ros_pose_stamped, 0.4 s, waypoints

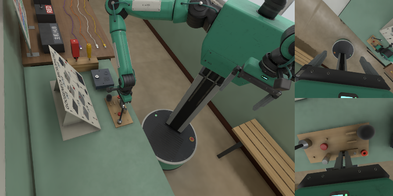R 369 -384 30, 1 0 -100, -52 -86 0, 8. L 421 52 536, 0 0 -100, 0 -100 0, 110. Base. Camera 919 -108 866, -63 -16 -76, -51 83 25
right_pose: {position: {x: 0.3692, y: -0.3844, z: 0.0300}, orientation: {x: -0.963, y: 0.268, z: -0.002, w: 0.002}}
right_gripper: {position: 0.0079}
left_pose: {position: {x: 0.4212, y: 0.0522, z: 0.5356}, orientation: {x: -1.000, y: 0.000, z: 0.001, w: 0.001}}
left_gripper: {position: 0.1100}
base: {forward: 0.0000, left: 0.0000, turn_left: 0.000}

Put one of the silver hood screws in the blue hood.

right_pose: {position: {x: 0.3684, y: -0.3843, z: 0.0445}, orientation: {x: -0.963, y: 0.268, z: -0.003, w: 0.001}}
right_gripper: {position: 0.0000}
left_pose: {position: {x: 0.4211, y: 0.0521, z: 0.5356}, orientation: {x: -1.000, y: 0.000, z: 0.001, w: 0.001}}
base: {forward: 0.0000, left: 0.0001, turn_left: 0.000}
